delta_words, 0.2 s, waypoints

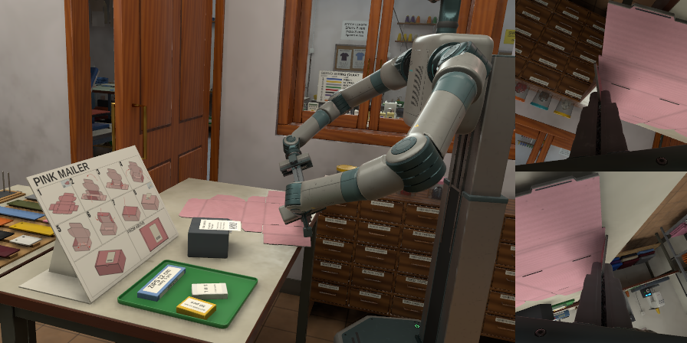R 202 485 1675, 14 53 -84, 89 -43 -13, 2. L 185 485 1349, 21 53 82, -90 43 -4, 2. Base. Camera 535, 1 24 97, 100 -6 0

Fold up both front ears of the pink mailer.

R right 13 up 2 near 1 ccw 4 tipleft 19 close 2 L right 14 up 2 away 1 tipaway 2 cw 4 tipleft 19 close 2 B500500500
